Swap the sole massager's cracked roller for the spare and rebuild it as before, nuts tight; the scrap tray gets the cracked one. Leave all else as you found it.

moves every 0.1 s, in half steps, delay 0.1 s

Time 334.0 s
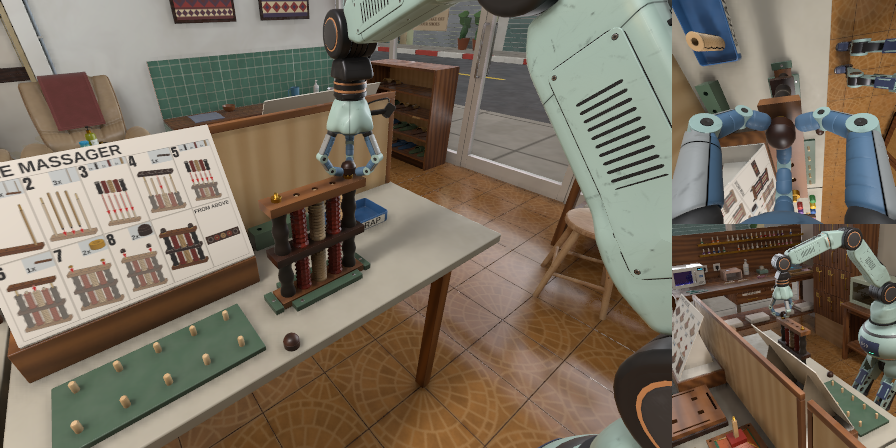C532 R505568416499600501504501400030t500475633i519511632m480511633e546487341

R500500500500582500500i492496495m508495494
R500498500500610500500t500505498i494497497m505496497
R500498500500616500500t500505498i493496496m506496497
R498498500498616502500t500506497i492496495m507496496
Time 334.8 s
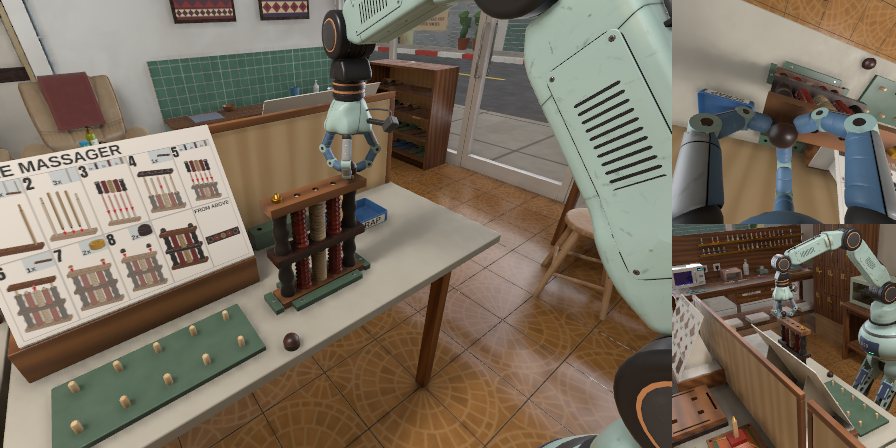C532 R505568416499600501405499469026t500477632i518510631m483510631e546487341

R498500500498614500500
R498500500498618500500
R498500500498616500500
R500500500500616500500
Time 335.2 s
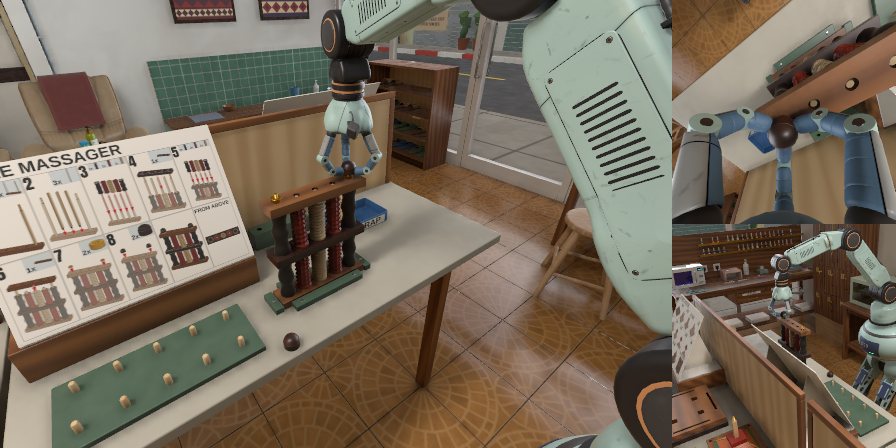C532 R505568417499600501415499553026t500477632i517510631m483510631e545488341

R500500500500616500500
R500500498500616502500
R502500498498618502500
R502500500498616500500
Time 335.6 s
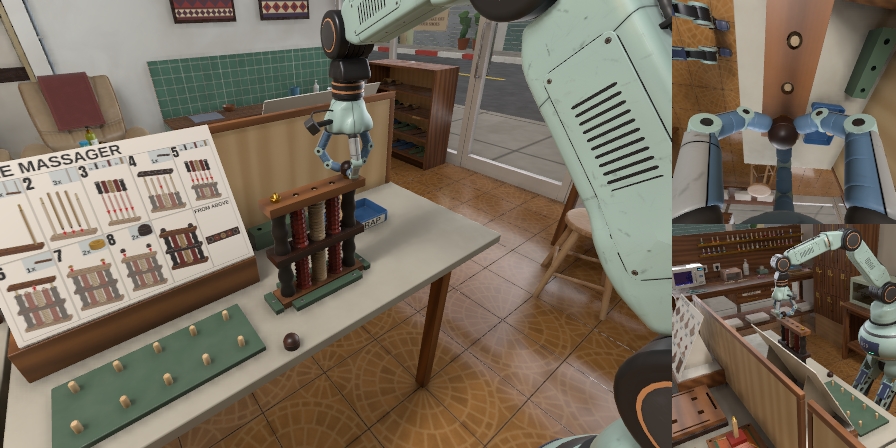C532 R505568417499600502497498600026t500478632i517510631m483510631e546488341

R500500500498616500500
R500498498500618500500
R502498498500616500500
R502498498500618500500
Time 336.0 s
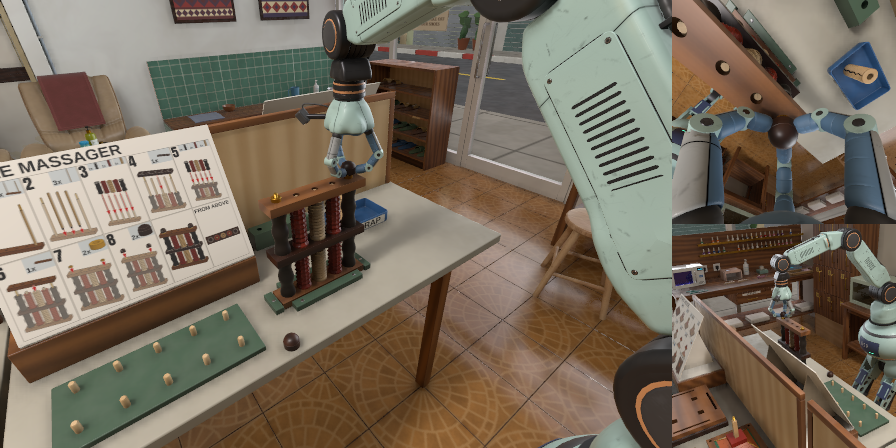C532 R505568417499600501575500566026t500478632i517510631m483510631e546488341

R502498498500618500500
R502498498500616502500
R502498498500618502500t500505498i494496496m506497497
R502498498498616500500t500502499i498499499m502499499
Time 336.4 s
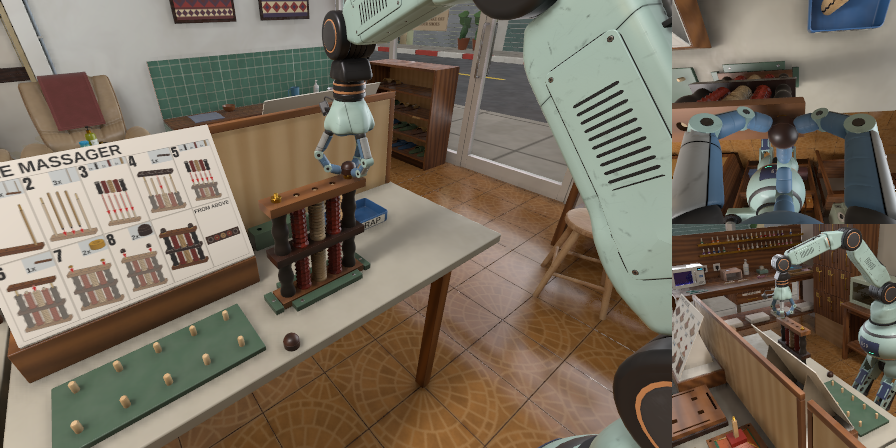C532 R505568416499600501600501495026t500477632i517510631m483510631e546487341

R500498500498608500500t500499500i501501500m499501500
R500500500500568500500t500497499i502502500m497502500
R502500500500526500500t500497500i503502500m497502500
hold
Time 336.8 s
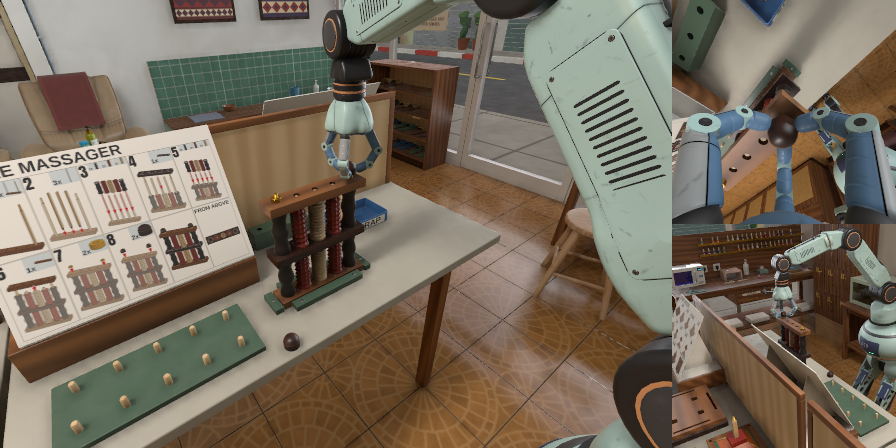C532 R505568416499600501572502430030t500475632i519511632m481511632e546487341

R500500500t500499500
R498500500500492500500
R500500500500452500500
R500500502500410500500i501500500m499500500
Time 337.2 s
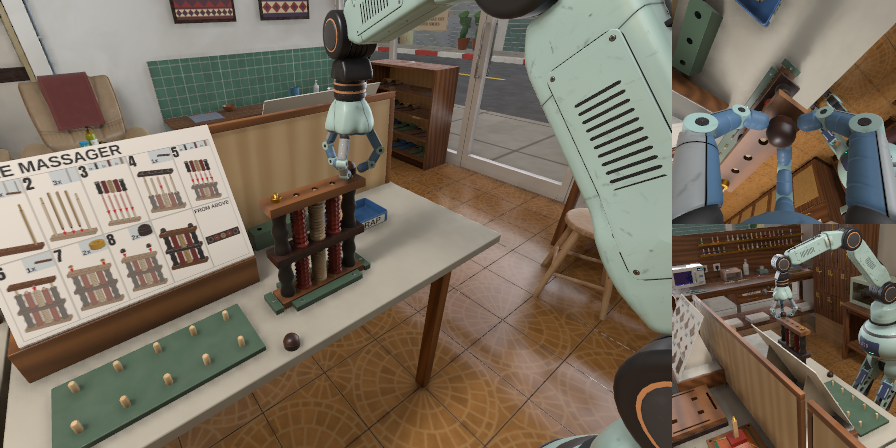C532 R505568416499600501572501430034t500473632i521512632m479513632e546487341

R500500502502392500500i501501500
R498500502502388500500m498501500
R498500500500386500500i501501501
R498500500500388500500
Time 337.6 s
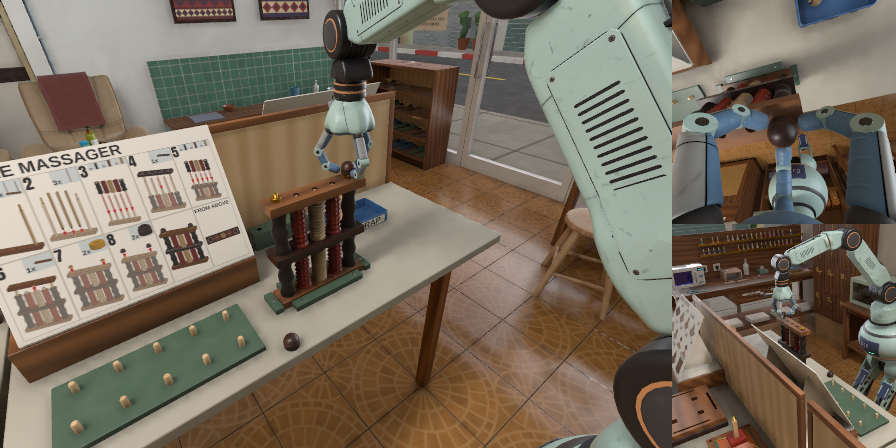C532 R505568417499600501600501498036t500473632i522513632m478513632e546487341

R500500502502388500500t500501501m500500501
R500500500502388500500
R498500500500388500500
R498500500500388500500
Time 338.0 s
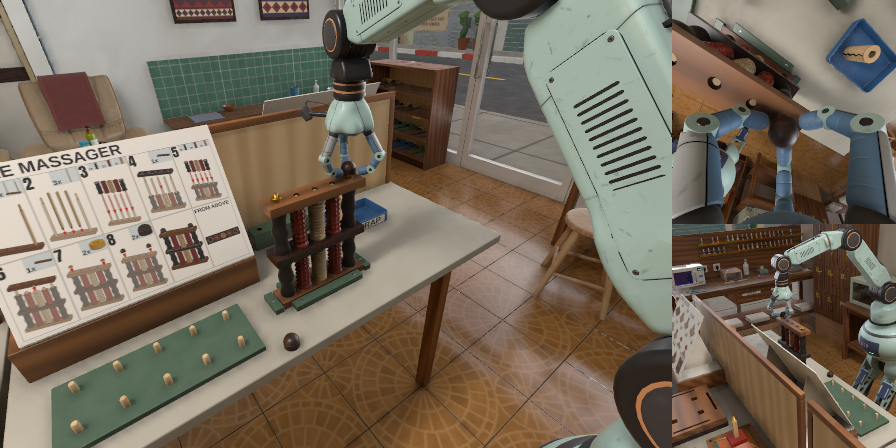C532 R505568417499600502569500573037t500474633i523513633m477513633e546487341

R498502500500388500500
R498500498502388500500
R498500498502386500500
R500500498502388498500
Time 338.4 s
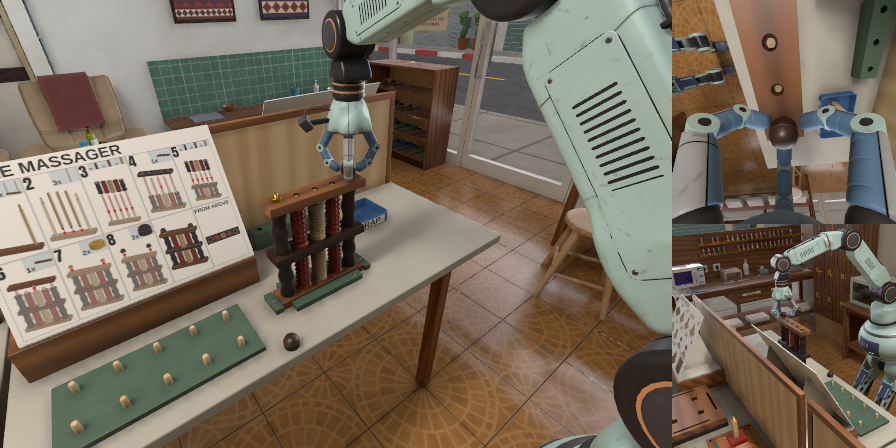C532 R505568417498600501480498598036t500474633i523513633m477513633e546487341

R500500498500388498500
R500500498500388500500
R500500500500388500500
R500500500502388500500
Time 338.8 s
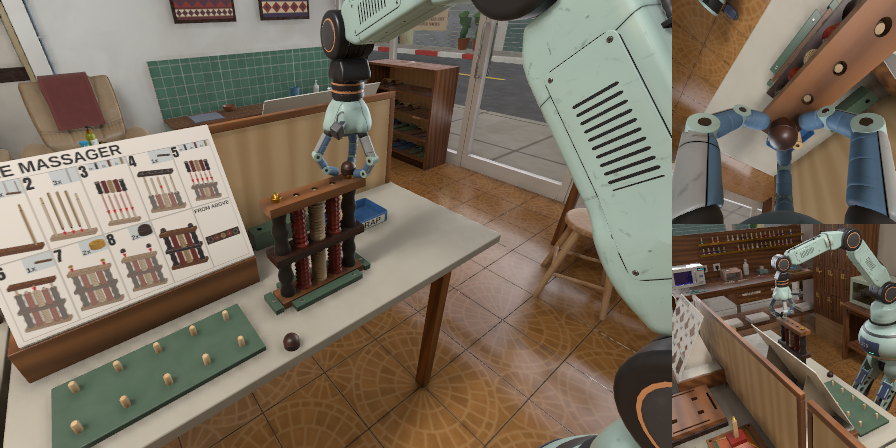C532 R505568416499600501420498559036t500474633i523513633m477513633e545487341

R500500498502388500500
R502500498502386500500
R502500498500388498500
R502500500500388498500
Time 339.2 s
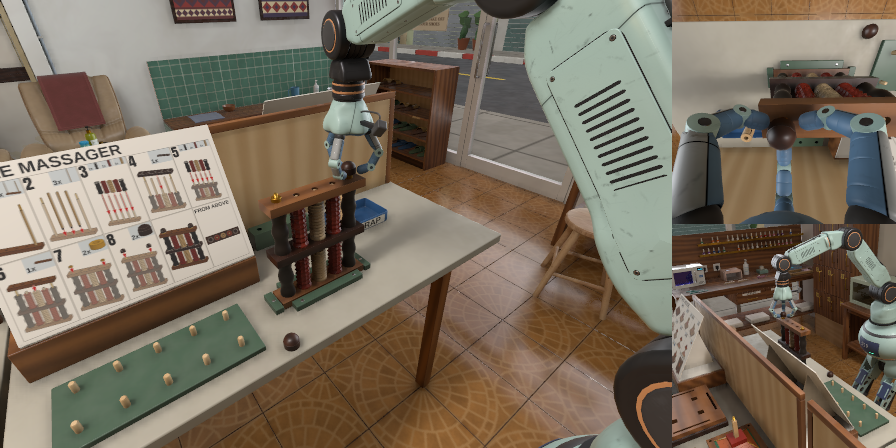C532 R505568416498600501402499479036t500474633i523513633m477513633e546487341

R500500500502388500500
R502500500502388500500t500505500i496497500m505497500
R502500500502388500500
R502500500500392500500t500500499i496497500
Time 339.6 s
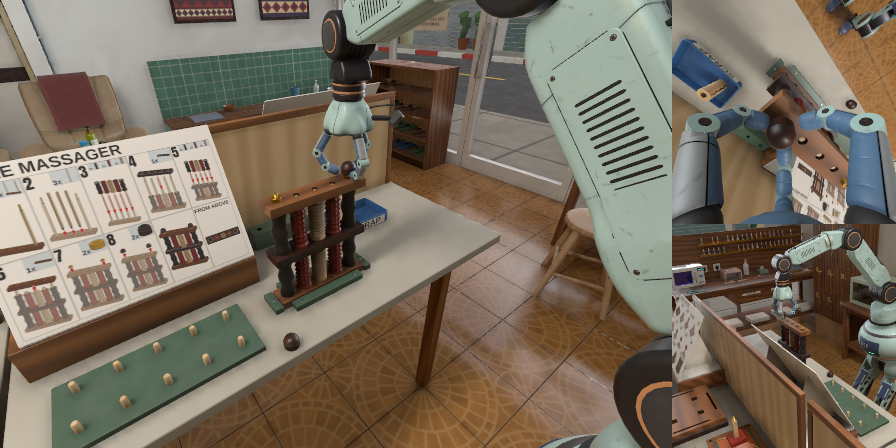C532 R505568416499600501459501409032t500476633i521512633m480512633e546487341

R500500500500410500500t500500499i498499499m502499499
R500500500500446500500t500504497i495497496m505497496
R500500500500516500500t500508496i492495494m509495494
R500498500500580500500i493496495
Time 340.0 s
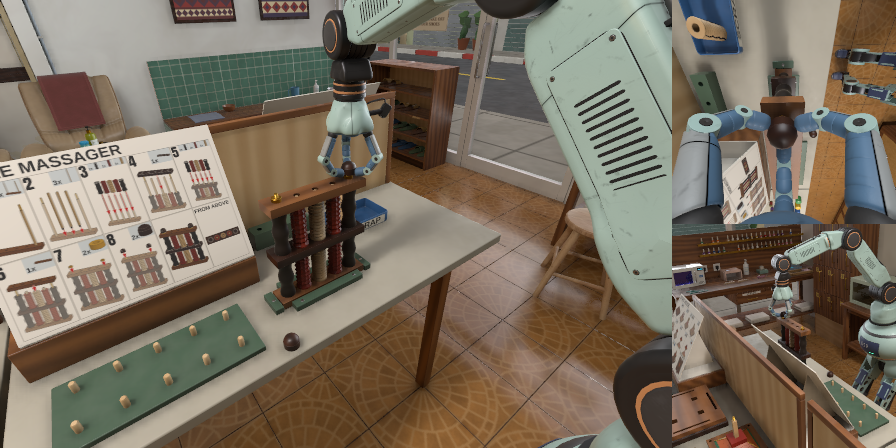C532 R505568416499600501510501400027t500477632i518510632m482510632e546487341

R500498498500610500500t500504498i495497497m505497497
R498498498500616500500t500505498i494497497m506496496
R498498498498618500500t500506497i493496496m507495495
R498498500498618500500i491496495m508495495
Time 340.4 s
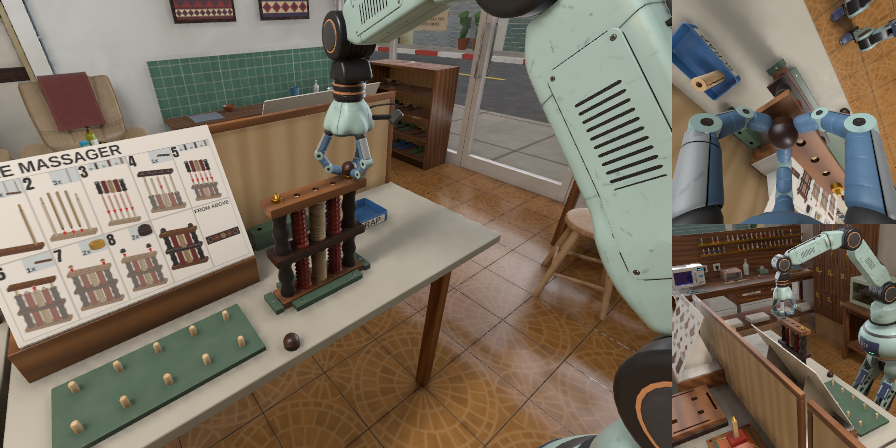C532 R505568416499600501435500424026t500477632i518510631m483510632e546487341

R498498500500616500500
R498498500500618500500
R498498500498618500500t500507496
R498500500498616502500
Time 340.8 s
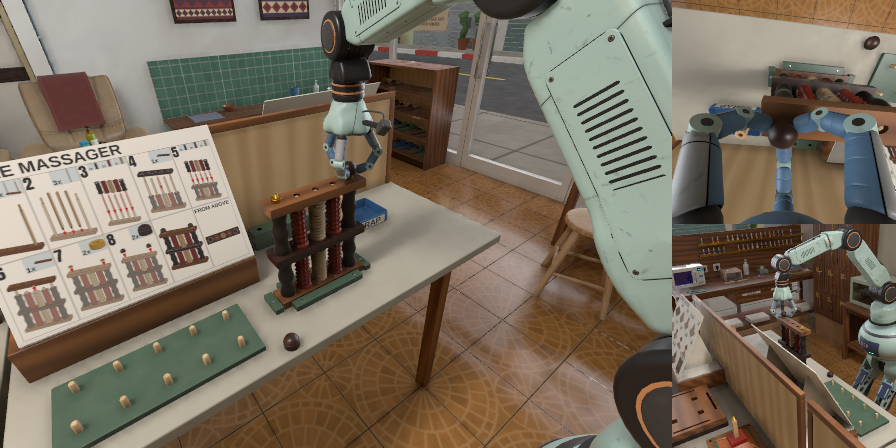C532 R505568416499600501400499490026t500477632i517510631m483510632e545487341

R498500500500616500500
R500498500500618500500
R500498500500616500500
R500500500498618500500
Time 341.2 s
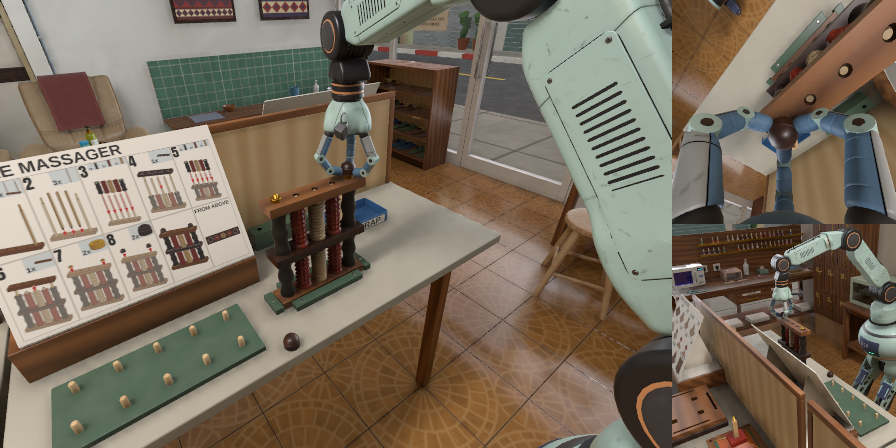C532 R505568417499600501437498578026t500478632i517510631m483510632e545488341

R500500500498616502500
R502500500500614502500
R502498500500618500500
R500498500498618500500
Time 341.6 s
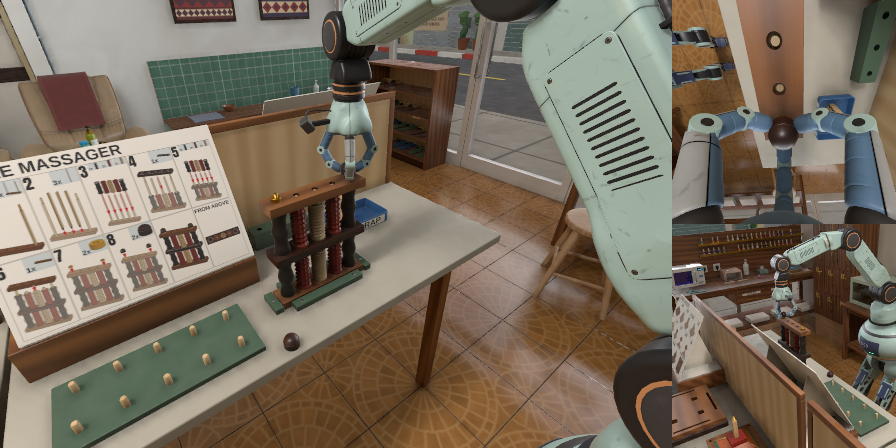C532 R505568417499600501519499598026t500478632i517510631m483510632e545488341

R500498500498616500500t500506497i492494494
R502498498500616500500
R502498498500618500500
R502498498500618500500
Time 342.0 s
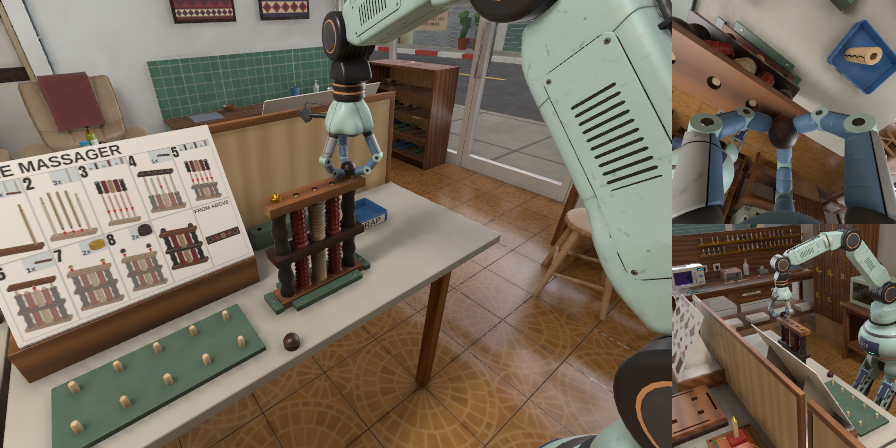C532 R505568417499600501582500558026t500478632i518510631m483510632e545488341

R502498500500616500500
R502498498500616502500t500505497i493496496m506496496
R502498498500618502500t500502499i498499499m502499499
R502498498498602500500t500499500i501501500m499501500
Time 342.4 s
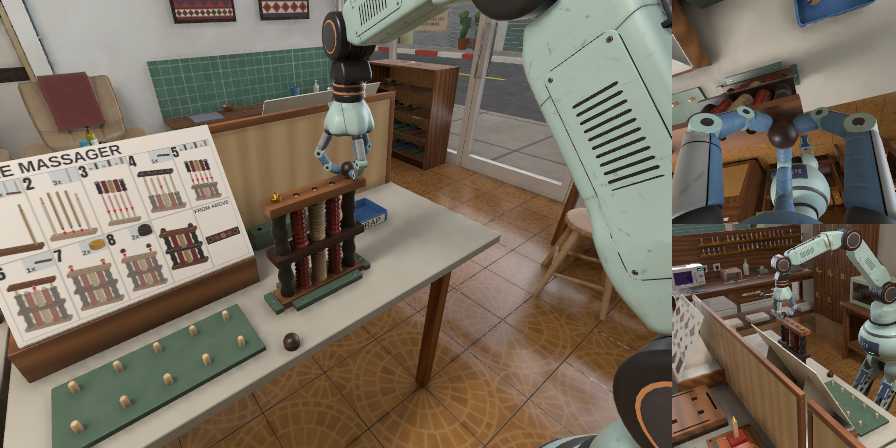C532 R505568416499600501597501474026t500477632i518509631m483510632e546487341

R502498500498520500500t500497500i503502500m497502500
R500500502500432500500t500496500i503502500m497502500
R500500502502390500500
R498500500502382500500t500499500i502501500m498501500
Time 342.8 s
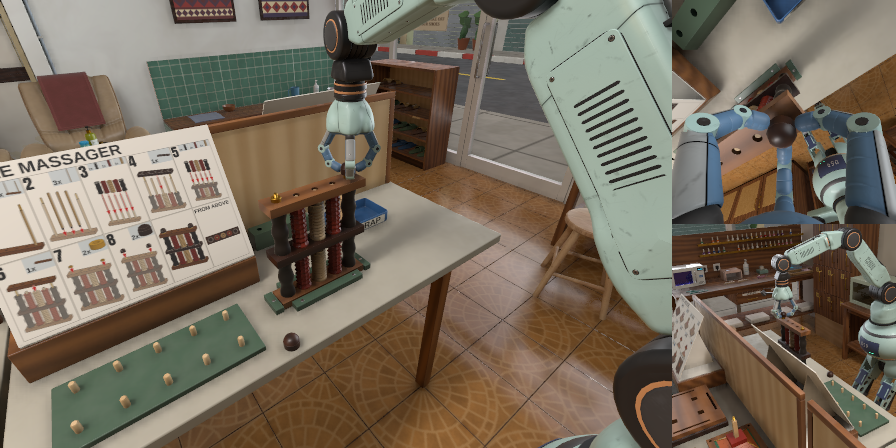C532 R505568416499600501591502458032t500474632i520511632m480512632e546487341

R498500500502384500500i501501500m498501500
R498500502500386500500t500501500
R498500502500382500500i501501501
R498500500502384500500i501501501
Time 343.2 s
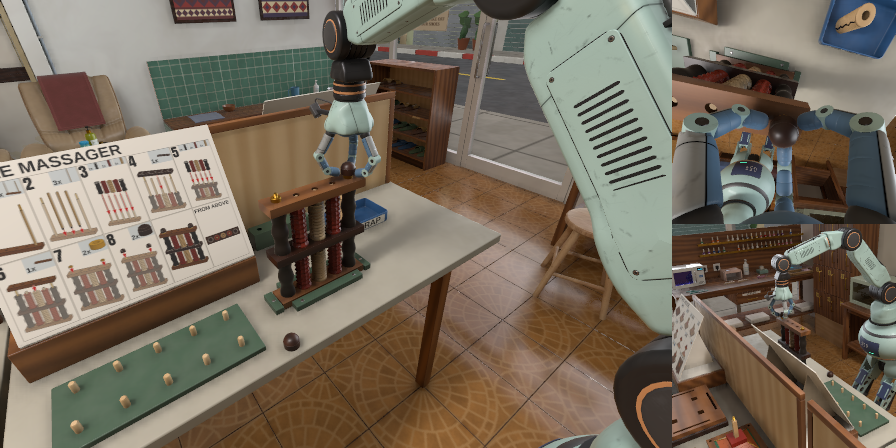C532 R505568417499600501590501543036t500473632i522512632m478513632e546488341

R498500500502384500500m499500500
R498500500502382498500
R500500500500384498500
R500500498500384500500
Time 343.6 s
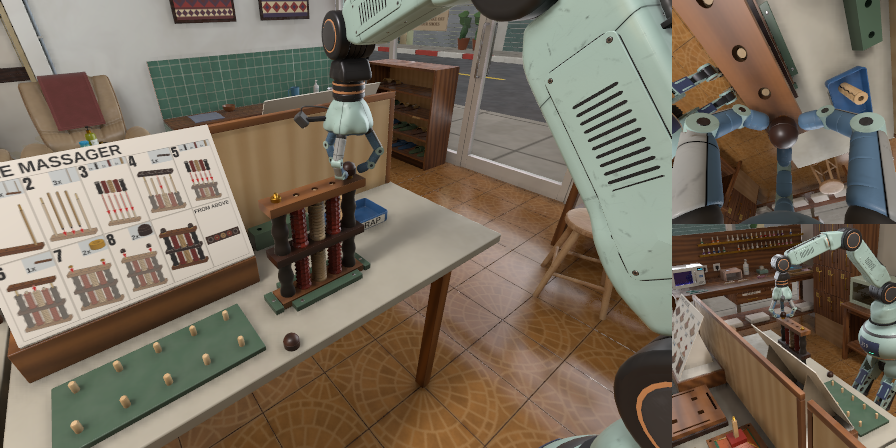C532 R505568417499600502514499599037t500474632i523513633m477513632e545488341

R500500498500384500500
R500500498502384500500
R498500498502384500500
R498500498500382500500
